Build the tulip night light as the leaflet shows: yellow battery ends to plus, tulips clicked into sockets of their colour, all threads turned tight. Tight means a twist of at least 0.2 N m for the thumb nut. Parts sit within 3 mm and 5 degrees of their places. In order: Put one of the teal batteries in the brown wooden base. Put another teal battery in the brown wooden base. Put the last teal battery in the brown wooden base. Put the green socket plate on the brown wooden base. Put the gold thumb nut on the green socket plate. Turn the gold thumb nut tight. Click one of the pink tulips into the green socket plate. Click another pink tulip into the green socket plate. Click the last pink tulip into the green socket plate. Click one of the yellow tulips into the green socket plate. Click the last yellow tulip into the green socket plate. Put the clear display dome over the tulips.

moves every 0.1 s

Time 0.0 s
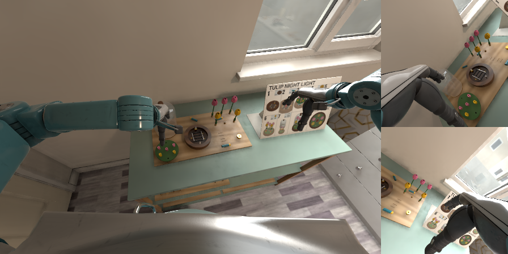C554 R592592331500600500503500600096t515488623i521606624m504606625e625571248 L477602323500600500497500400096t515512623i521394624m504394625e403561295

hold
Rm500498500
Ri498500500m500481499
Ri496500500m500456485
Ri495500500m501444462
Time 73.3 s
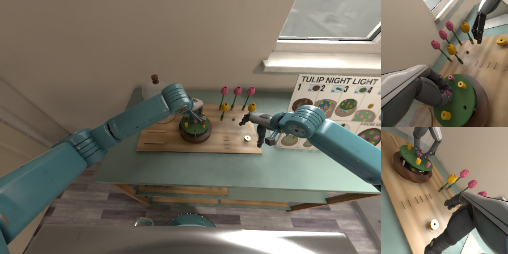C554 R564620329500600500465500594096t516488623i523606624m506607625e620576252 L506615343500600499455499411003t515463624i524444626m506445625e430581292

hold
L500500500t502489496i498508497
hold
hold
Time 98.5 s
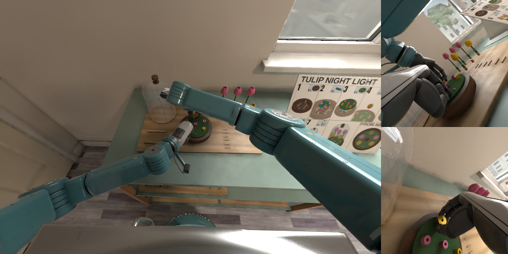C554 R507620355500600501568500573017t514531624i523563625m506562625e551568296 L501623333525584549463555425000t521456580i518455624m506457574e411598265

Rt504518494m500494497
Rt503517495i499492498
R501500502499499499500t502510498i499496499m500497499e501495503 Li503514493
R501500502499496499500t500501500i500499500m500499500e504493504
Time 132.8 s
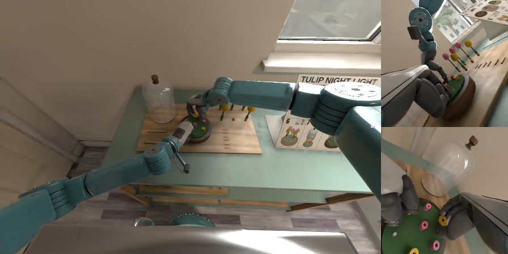C554 R507621355501600500434501575026t514526624i524567625m506567625e581552299 L501623332525584549463555425000t521456580i518457622m506457574e411598265

R501500502500466501500
R500500502500467500500
R499500502500464500500
R500501501499462500500
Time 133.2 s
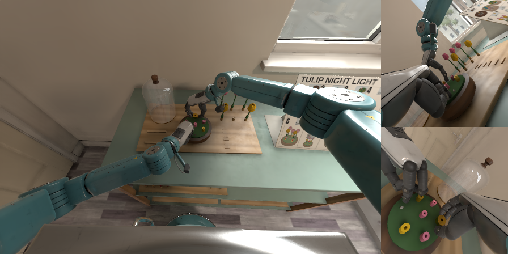C554 R507621356501600500404501528027t515526624i524567625m506568625e577556299 L501623332525584549463555425000t521456580i518457622m506457574e411598265

R500501500499462500500
R499501500500466500500
R499500500501473500500
R500501500500485500500
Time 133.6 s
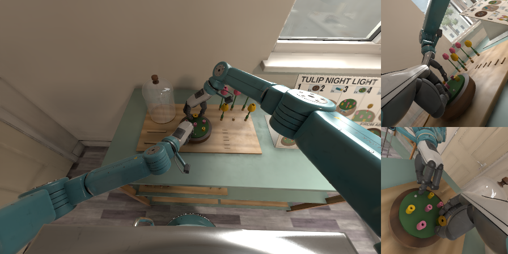C554 R507621355500600500401500487027t515526624i524567625m506568625e561558301 L501623332525584549463555425000t521456580i518457622m506457574e411598265

R500501501500495500500
hold
hold
hold
hold
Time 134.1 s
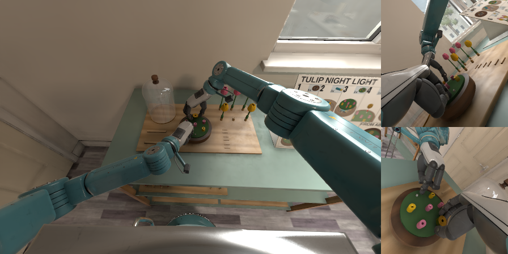C554 R507621355500600500402500482027t515526624i524567625m506568625e558558301 L501623332525584549463555425000t521456580i518457622m506457574e411598265

R500500501500502500500t500504500i499495500m500496500
R500500501500505500500
R501501501500510500500t500504500m500496500
R500501501500517500500t501507498i500497499m500498499
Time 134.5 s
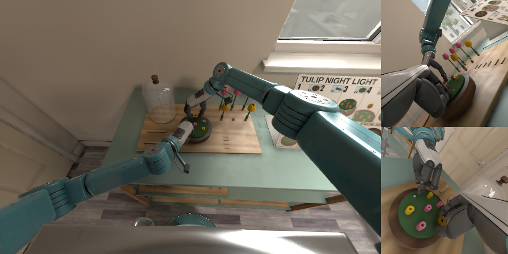C554 R507621356500600500400500493021t515528624i524564626m506564625e563558300 L501623332525584549463555425000t521456580i518457622m506457574e411598265

R501501501500527499500t503523492i499490496m500491496
R500501501500536500500t505535484i497483493m499485492e540491497
R500501500500538501500t505531486m499486493
R499500500500536501500t504531487i497483494m499486494
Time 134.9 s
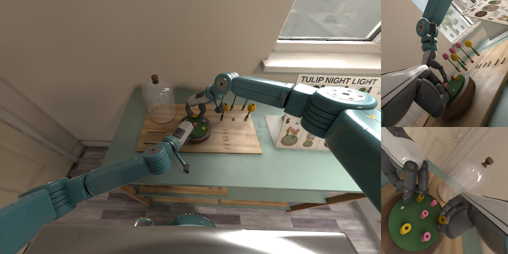C554 R507621355501600500409501541016t515532623i523563625m505562624e578555299 L501623333525584549463555425000t521456580i518457622m506457574e411598265

R499500500500535501500t504529488m500487495e513492499
R499500500499536501500t504528488i498484494m500488495e508504497
R500501501499538501500t504525490i498487496m500490496
R499501501500540500500t504520493i498489497m500491497
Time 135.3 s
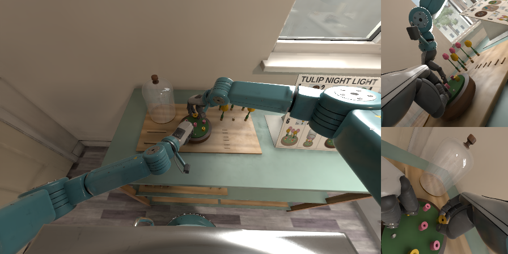C554 R507621355500600499442501582016t514532623i525563625m506562624e581555298 L501623332525584549463555425000t521456580i518457622m506457574e411598265

R499500501500544500500t504517495i498491498m500493498
R499500502500548500500t504514496i498492498m500494498
R500501502500550500500t504512497i498493498m500495498
R500501502500550500500t503509497i498495498m500497498e461509503
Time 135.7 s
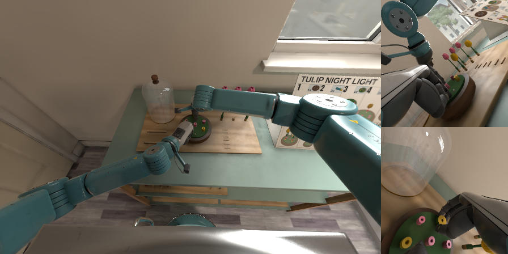C554 R507621355500600500498500600017t514530624i524563625m506562625e573560299 L501623332525584549463555425000t521456580i518457622m506457574e411598265

R500501501500550499500t503509498m501498499
R500501501500547499500t503511497
R500500500500539499500t504516496i499493498m500495499
R500500500499528499500t504521493i499491497m500493497
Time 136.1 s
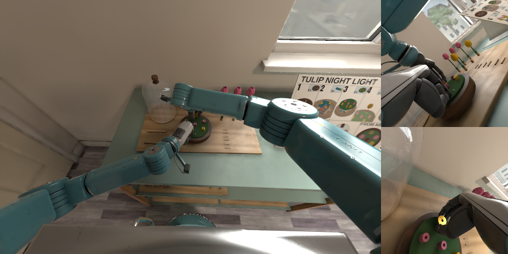C554 R507621355499600500563500578018t514530624i523563625m506562625e556562299 L501623332525584549463555425000t521456580i518457622m506457574e411598265

R500501500499515499500i499490497
Ri498489497m500492497
Rt504519494
Ri498490497
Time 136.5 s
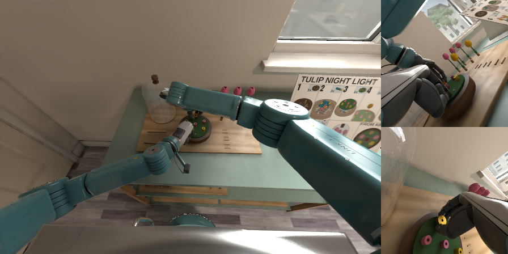C554 R507621355500600500569500572017t514530624i524563625m507562625e551563298 L501623332525584549463555425000t521456580i518457622m506457574e411598265

R501501501500499500500t503512497i499493498m499495498
R501501501500497500500t501503499i500498499m500499499
R500501501500491500500t500499500i500501500m500501500e510496503
R500501501499479500500i500502500m501502500
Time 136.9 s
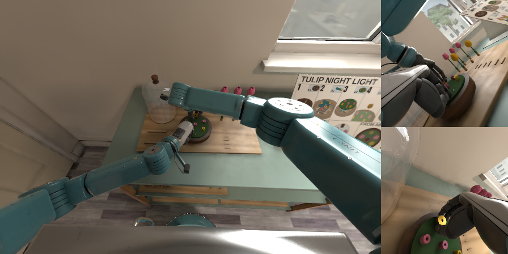C554 R507621355500600500561500579020t514528624i524564625m506563625e553562299 L501623332525584549463555425000t521456580i518457622m506457574e411598265

R500500501499467500500t500499500i500502500m500503500
R500501501500457500500t499499500i500503500m500503500
R500501501500451500500i500502500e545492499
R501500501500448500500t499499499
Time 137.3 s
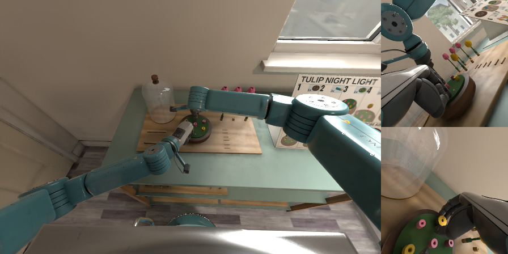C554 R507621355501600500502500600025t514527624i524567625m506566625e569560299 L501623332525584549463555425000t521456580i518457622m506457574e411598265

R501500501499449501500
R500501500499452501500e527489498
R500501501499455501500t501500501i500501500e516483501
R500500501500459501500t501500501m500501500
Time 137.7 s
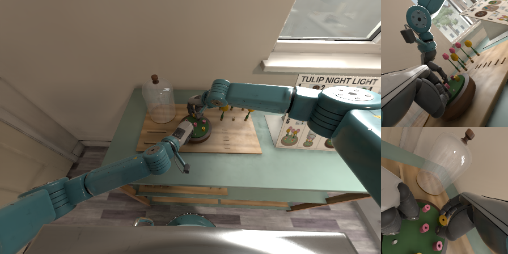C554 R507621355501600499438501578025t514526624i524567625m506567625e581555299 L501623332525584549463555425000t521456580i518457622m506457574e411598265

R500499502500464501500
R500500502500466500500t501499500
R499500502500465500500
R500501501500464500500
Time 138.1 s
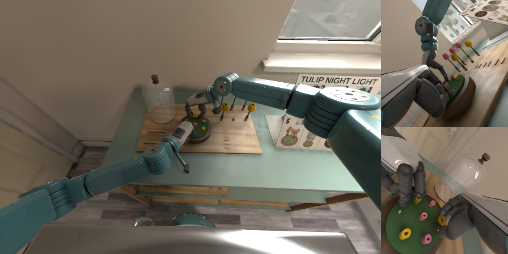C554 R507621355501600500410501544027t515526624i524568625m506568625e579555299 L501623332525584549463555425000t521456580i518457622m506457574e411598265

R500500501500463500500
R499500500500466500500
R499501500500472501500
R500501500500483500500
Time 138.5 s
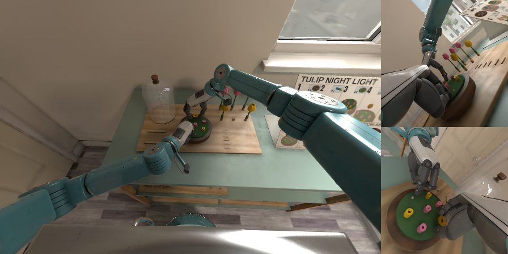C554 R507621355499600500400500495027t515525624i524568625m506568625e567559300 L501623332525584549463555425000t521456580i518457622m506457574e411598265

R500501500500493500500
hold
hold
R500501501500502499500t500502500i500497500m500499500 L498513499
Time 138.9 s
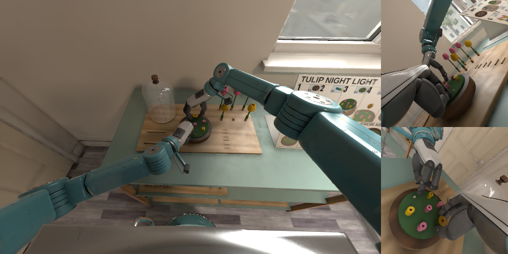C554 R507621355500600500400500492027t515526624i524568625m506568625e564559300 L501623332525584549463555425000t521456580i518457622m506457574e411598265

R500501501500505499500t500504500i500495500m500496500 L498515499
R500501501500511500500t500504500i500495500
R500501501500517500500t500504501m500496501e523498498
R500501502500525500500t501508498i499496499m500498499
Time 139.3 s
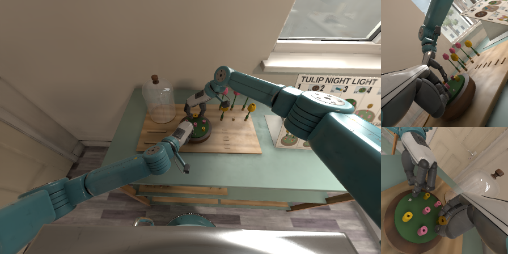C554 R507621355501600500401501511020t515528625i524563626m506564626e570559300 L501623333525584549463555425000t521456580i518457622m506457574e411598264

R501501502500532500500t503526491i498488496m499489495
R501501501500536500500t504535484i497482493m499485492
R500500500500536501500t504529487i497484494m499487494
R499500500500534501500t504528488i497482493m500486494e511494499
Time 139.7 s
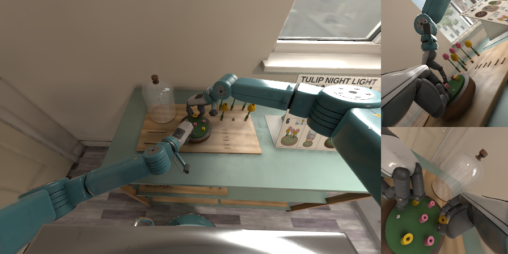C554 R507621355501600500415501553016t514532624i525562625m506563624e580554299 L501623333525583549463555425000t521456580i518457623m506457574e411598264

R499500501499534501500t504526490i497483494m500487495
R499500501499538500500t504524491i497485495m500488495
R499500501500543500500t505522492i497488496m499490496
R500500502500547500500t505517495i497490497m499492497
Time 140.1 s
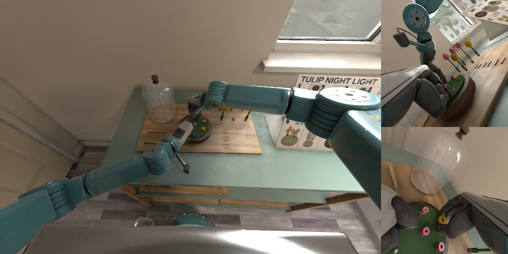C554 R507621355500600500463501593016t514531624i525562625m506563625e580555299 L501623332525584549463555425000t521456580i518457623m506457574e411598264

R500500502500552500500t505514496i498491498m499493498
R500500502500556500500t504512497i498492498m500494498
R500500501500557499500t504511497i498493498m500495498
R500501501500553499500t504510498i498494498m500496499e448506500
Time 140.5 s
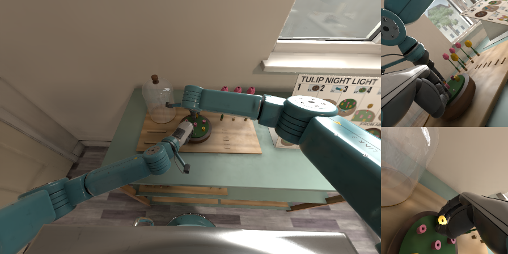C554 R507621355499600500530501595017t514530624i525561626m506563625e565561299 L501623332525584549463555425000t521456580i518457623m506457574e411598264

R500500500500543499500t504509498i498495498m500497499
R501500500500530499500
R501501499499515499500i499496499
Rt505510497
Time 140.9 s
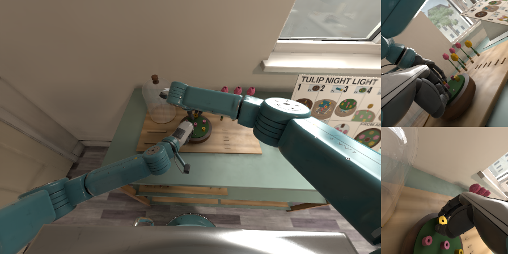C554 R507621355500600500569500573018t515530624i524561626m507564625e551562299 L502623332525584549463555425000t521456580i518457622m506457574e412598264

Rt503511496i499494498m499494497
Rt502512497m499492497
Rt501508498i499496498m500495498
R502501500499497500500t500502500i500499500m500499500
R502501500499491500500t500499500i500501500m500501500
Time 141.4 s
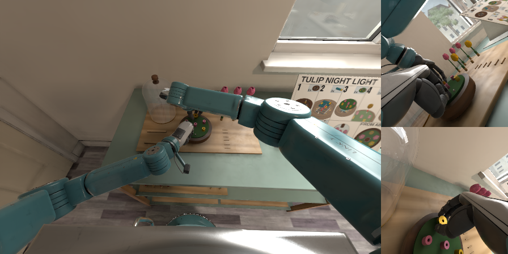C554 R507621355499600500566500575019t516529624i525562626m507565625e552562299 L502623332525584549463555425000t521456580i518457623m506457574e411598264

R502501500499479499500t500498500i500502500m500502500
R502501500500467499500t500498500i499502500m500503500
R502501500500457500500t500498500i500503500m500503500e544493502
R501501500499451500500t500498500i500503500
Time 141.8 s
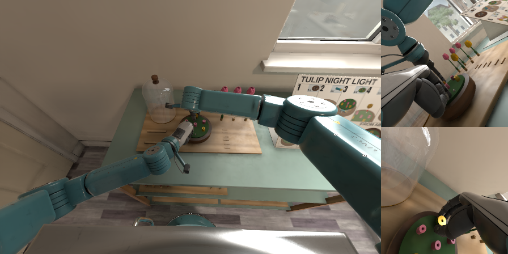C554 R507621356500600501530499595024t516527624i524564626m506568625e565561300 L501623333525584549463555425000t521456580i518457623m506457574e411598264

R501501500499449500500t500498500
R501501500499451500500e536490497
R501501501499460500500t499500500i500502500
R500500501500472501500
